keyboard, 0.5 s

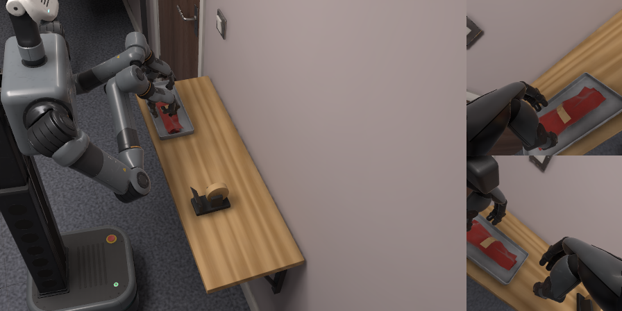R -161 1215 1283, 0 100 0, 92 1 39, 34, tips 17 21 124, 26 72 125, 6 72 125, -13 40 67. L -195 1269 1481, -14 99 -4, -92 -14 -36, 54, tips 17 -12 124, 27 -82 125, 6 -82 124, -13 -41 67. Base. Camera 2254, 6 74 67, 100 -7 0

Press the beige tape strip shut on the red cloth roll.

R> x1 L> a34 r46 w7
